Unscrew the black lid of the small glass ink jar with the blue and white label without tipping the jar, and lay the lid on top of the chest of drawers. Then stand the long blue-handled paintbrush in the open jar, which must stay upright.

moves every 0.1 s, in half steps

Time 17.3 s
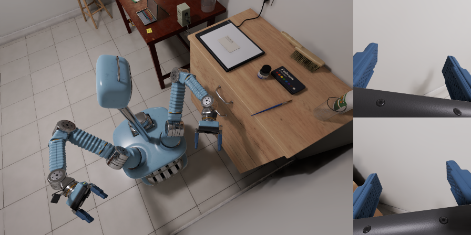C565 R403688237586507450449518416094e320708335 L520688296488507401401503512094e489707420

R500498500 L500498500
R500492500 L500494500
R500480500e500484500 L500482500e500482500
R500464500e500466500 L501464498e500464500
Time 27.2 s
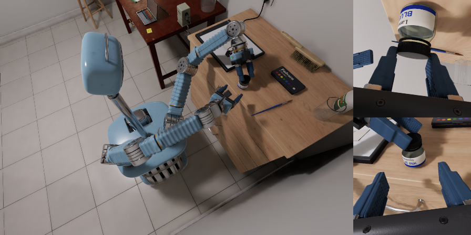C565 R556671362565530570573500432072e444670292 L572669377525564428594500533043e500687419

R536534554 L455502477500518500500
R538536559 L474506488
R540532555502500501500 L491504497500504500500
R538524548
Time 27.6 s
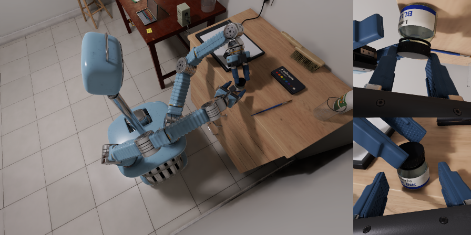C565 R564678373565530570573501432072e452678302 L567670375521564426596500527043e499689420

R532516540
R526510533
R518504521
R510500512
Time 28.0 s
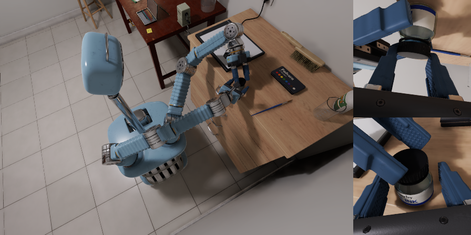C565 R569680379565530570573501432072e458688314 L567670375521564426596500527043e499689420

R504498506
hold
hold
R496496499501500498460
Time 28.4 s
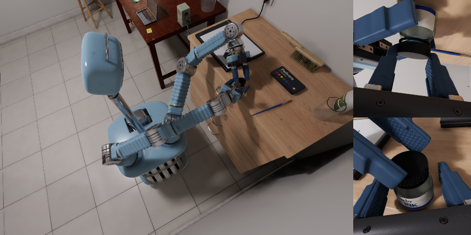C565 R569680379565530570573501432071e459691317 L567670375521564426596500527043e499689420

R496496499501500498460
R496496499500500500460
R496498501500500500460
R496498499500500500490
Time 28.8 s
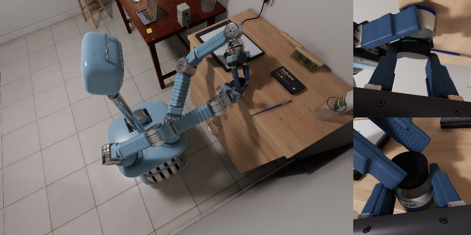C565 R569680379565530570573500432050e459690317 L567670375520564426596501527043e499689420

R496498499500500500490
R496498499500500500490
hold
hold
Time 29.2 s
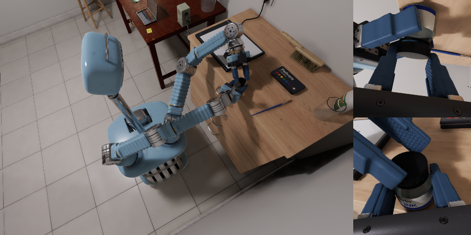C565 R569680379565530570573500432050e459690317 L567670375520564426596500527043e499689420

hold
hold
hold
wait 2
R494500500
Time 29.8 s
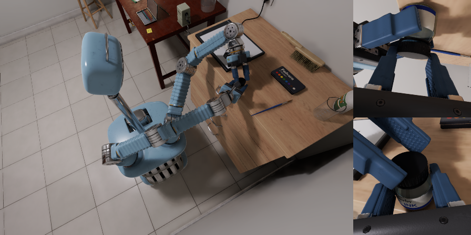C565 R569680379565530570573500432050e459690317 L567670375520564426596500527043e499689420

hold
hold
hold
L500496500500490500500e494504504
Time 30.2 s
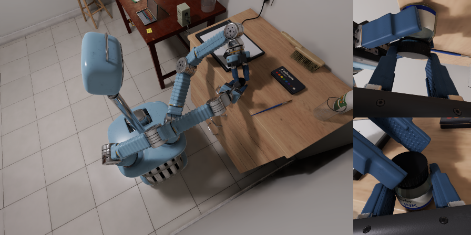C565 R569680379565530570573500432050e459689316 L567670375520564426596500527043e499689420

L500496500500480500500
L503496499500466500500
L506496500498452499500
L508496503500436500500
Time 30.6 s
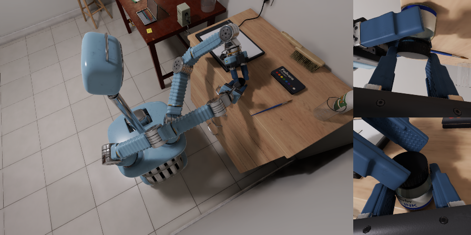C565 R569680379564530571574500433050e459690316 L567670375532564430591501542043e492688422

L508496503500424500500
L507496505501416498500
L506496507501418498500e397452467
L504496506500428500500
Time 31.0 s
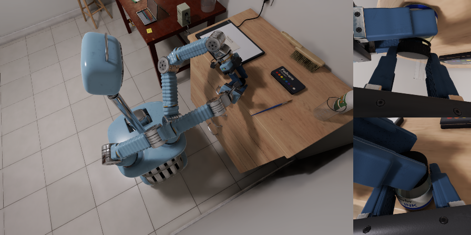C565 R569680379565529570573500432050e459689316 L568670375563564456558500582043e471681419

L502496505500442500500
L501496503500456500500
L502498501500470500516
hold
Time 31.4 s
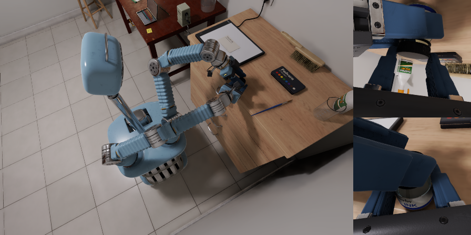C565 R569680379565530570573500432050e459689316 L569670376573564477529500596050e461674411

L500498500
hold
hold
L496496499500512500500
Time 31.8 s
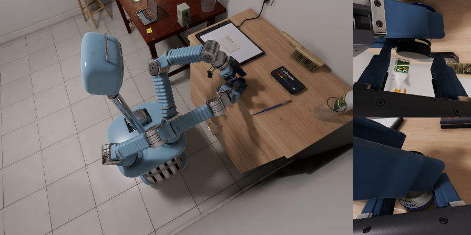C565 R569680379565530570573500432050e459689315 L569670376573564478528501596059e461673411

L497496497500526500500
L497496497500546500500
L497496497501558498500
R498500499 L495498496500566500500
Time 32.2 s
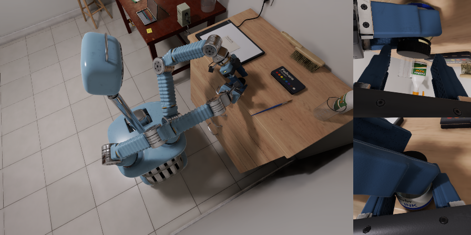C565 R569680379565530570573500432050e458689315 L569670376565564460552500586059e469679418

L496498494500568500500
L496498494500570500500
L495498496500568500500e605534511
L495498496500560500500
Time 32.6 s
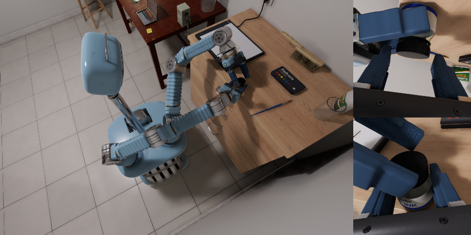C565 R569680379565530570573500432050e459689316 L568670375541564435584500554059e486687422

L495498496500550500500
L495496496500536500500
L494496498500524500460
L496496499500512500460
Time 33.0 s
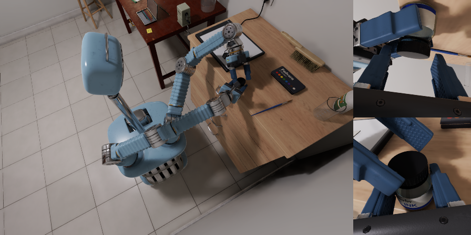C565 R569680379565530570573500432050e459689316 L567670375522564426596500529054e498689421

L498498499500504500460
L500498500500500500460
L500498500500498500490
L500498500500488500490
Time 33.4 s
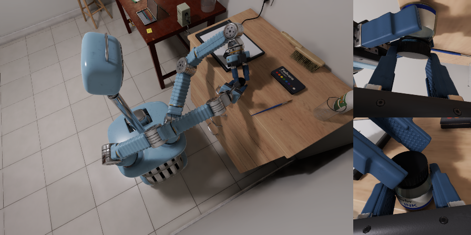C565 R569680379565530570573500432050e459689316 L567670375521564426596500527043e499689421

L502496501500472500490
L502496501500454500500
L504496501502440501500
L503496503500434500500
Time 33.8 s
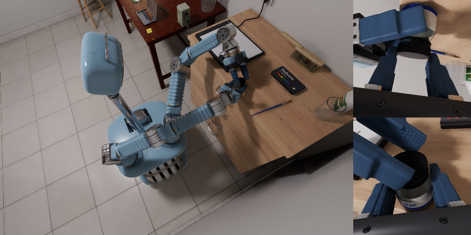C565 R569680379565529570573500432050e459689316 L568670375540564434586500552043e487687422

L503496503500432500500
L502496505500432500500e413462477
L502496505500432500500
L501496504500440500500
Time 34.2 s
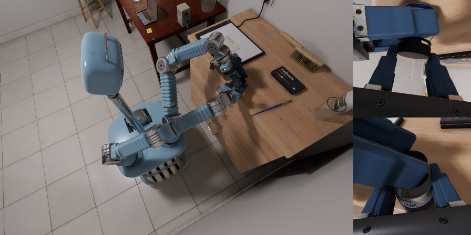C565 R569680379565530570573500432050e459689316 L569670375565564458554500584043e469680418

L501496504500448500500
L501496503499462502500
L499498502500476500516
L500498500500488500500
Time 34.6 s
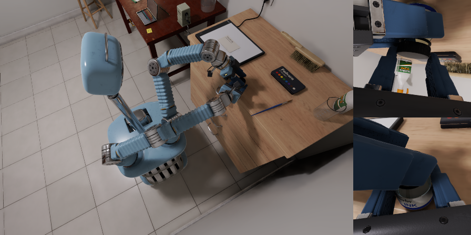C565 R569680379565530570573500432050e459689316 L569670376574564478529500596045e460673411

hold
hold
hold
hold
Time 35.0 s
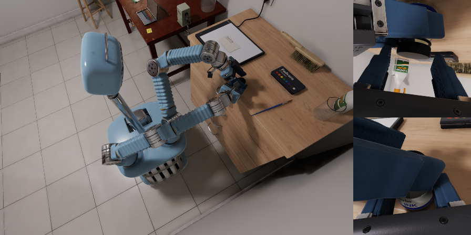C565 R569680379565530570573500432050e459689316 L569670376574564479527500596059e460672410

L496496499500514500500
L496496499500528500500
L497496497500546500500
L498496495500558500500
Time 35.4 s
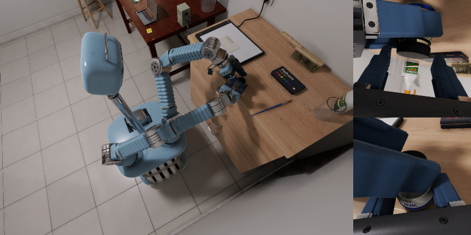C565 R569680379565530570573500432050e459689315 L569670376569564467543500591059e465676415

L498498495500566500500e589554548
L495498496500568500500
L495498496500570500500
L493496495500568500500
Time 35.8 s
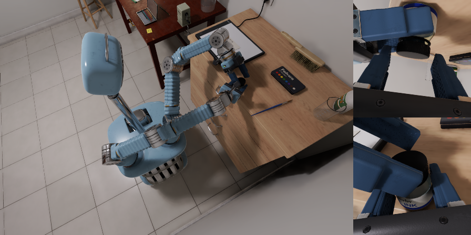C565 R569680379565530570573500432050e459689316 L568670375548564440578500563059e482685422

L495498496500560500500
L495498496500550500500
L497498497500538500500
L497496497500524500460
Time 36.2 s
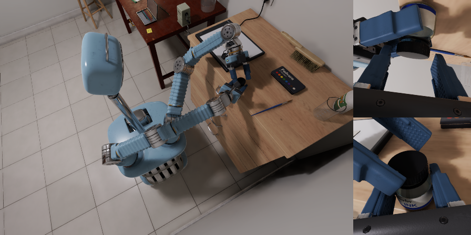C565 R569680379565530570573500432050e459689316 L567670375524564427595500532059e497688421

L496496499500512500460
L496496499500504500460
L500498500500500500460
L500498500500496500490
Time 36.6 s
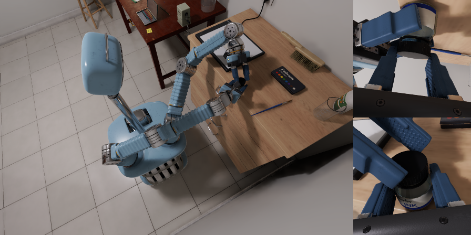C565 R569680379565530570573500432050e459689316 L567670374520564426596500527042e499688420

L500498500500486500490
L502498501500472500490
L502498501500454500500
L503498503502442501500e421486507
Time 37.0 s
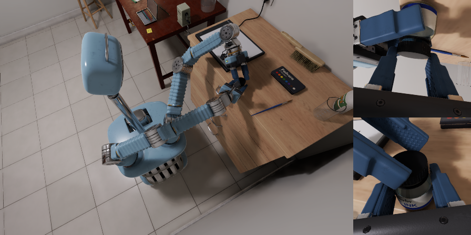C565 R569680379565530570573500432050e459689316 L568670375532564430591500542042e491688422

L503496503502434501500
L503496503499432502500
L502496505500432500500
L502496505500432500500
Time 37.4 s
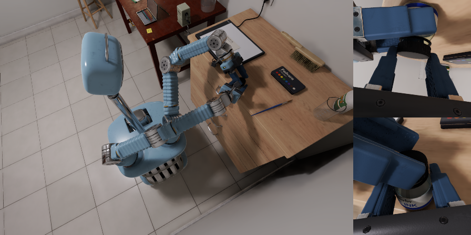C565 R569680379565530570573500432050e459690316 L568670375559564451563500577042e473682420

L501498504500438500500
L501498504500448500500
L499498502499464502500
L499498502499476502517e485480477
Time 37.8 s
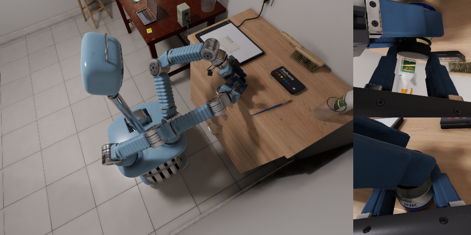C565 R569680379565529570573500432050e459690316 L569669376573564475533500595042e461673411

hold
L498496499500496500500
hold
L498496499500502500500
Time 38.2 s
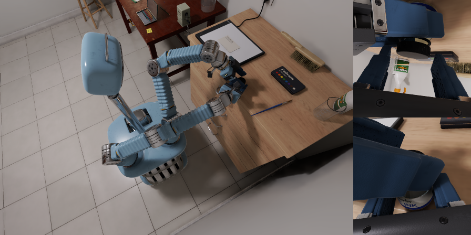C565 R569680379565530570573500432050e459689316 L569669376574564479527500596059e460672410

L499498497500512500500
L499498497500526500500
L497496497500546500500
L495496496500560500500
